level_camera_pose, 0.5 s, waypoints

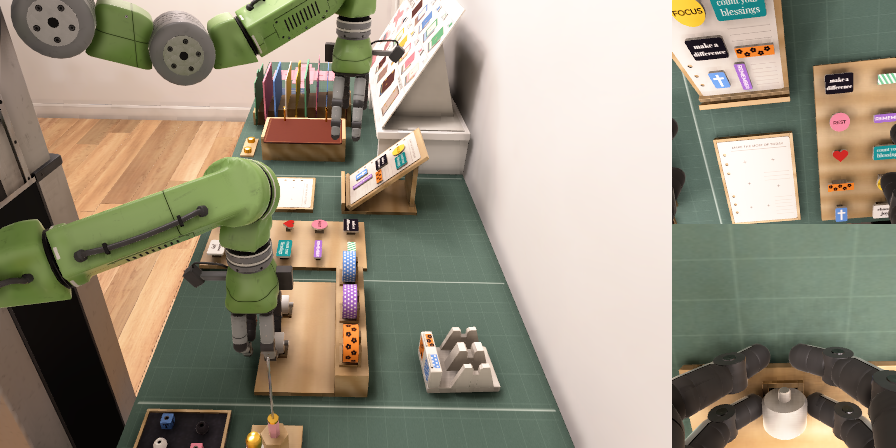R -99 559 517, 3 100 0, 0 0 100, 11, tips 18 -16 145, 18 11 143, -18 21 147, -18 -21 147. L 34 372 909, 0 100 0, -13 0 -99, 126, tips 18 74 147, 18 -74 147, -18 -74 147, -18 74 147. Base. Camera 1386, 1 56 83, 100 -2 0
R475640379503600500500500600011t500500500i500500500m500500500r500500500 L509593477500600500487500401126t500500500i500500500m500500500r500500500 B500500500

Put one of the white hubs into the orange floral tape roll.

R476638379503600500500500600025t500495502i500509503m500499500r500501500
